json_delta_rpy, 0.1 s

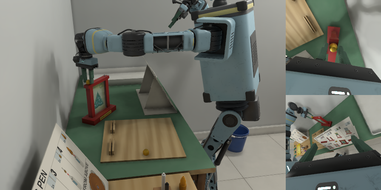R 375 -210 466, 39 63 -68, 48 -76 -43, 110. L 580 416 235, 0 0 -100, 100 -10 0, 34. Base. Camera -233 1371 652, 43 -82 -38, -89 -46 -1

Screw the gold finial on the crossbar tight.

{"left": {"position": {"x": 0.1, "y": 0.4, "z": 0.2}, "rotation": {"roll": 0.1, "pitch": -0.3, "yaw": 11.3}}}
